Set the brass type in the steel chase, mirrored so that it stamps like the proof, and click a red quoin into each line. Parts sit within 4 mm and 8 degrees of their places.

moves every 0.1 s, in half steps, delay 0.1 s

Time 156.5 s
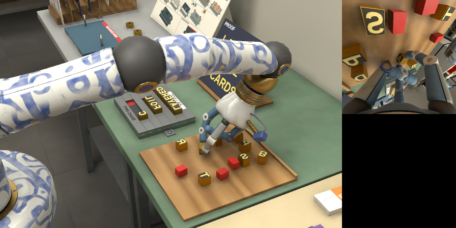C533 R515668471448586499414448497036t500528603i521512647m479512647e482592430

hold
hold
hold
Ri494496500m506496500
hold
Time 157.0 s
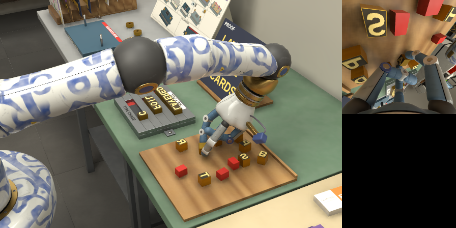C533 R515669471449586499414449497036t500529603i521512647m479512647e482592430

hold
Ri494498499m504498500
Ri492497497m506497498
Ri490497496m509497497
Ri489497495m511497496
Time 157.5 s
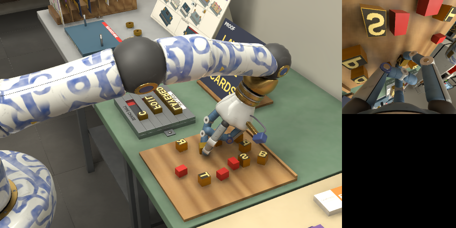C533 R515669471449586499414449497029t500529603i517509647m483509648e482592430

Ri488498495m512497495
Ri487498494m513497494
hold
hold
R500494500
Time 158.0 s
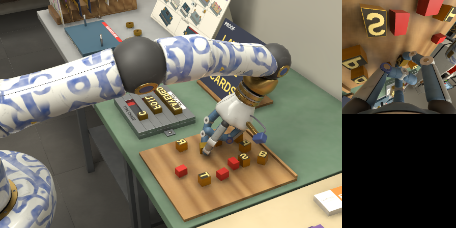C533 R515669471449586499414449497027t500528603i516508647m483508647e482592430

R500486500497500499500
R499478503490508496500
R498474505484514492500
R495476509478520489500
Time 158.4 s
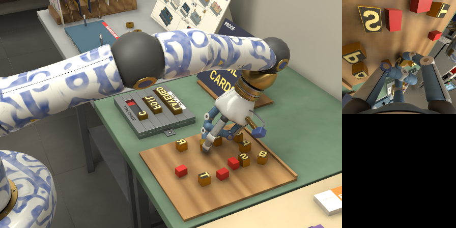C533 R515666472450587496413451503027t500529603i516508647m483508647e481590430

R496480510475522486500
R496488512472526483500
R495494513470528480500
R495496513469528476500
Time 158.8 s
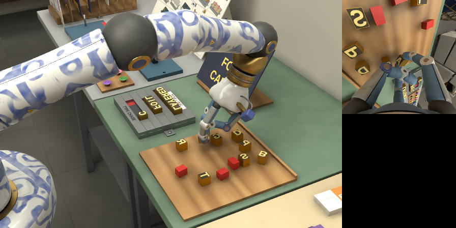C533 R515663474459590487411463528027t500529603i516508647m483508647e478584434

R493496516467530472500
R492496518467530468500
R492494518466530464500
R490496517467530462500e472480544
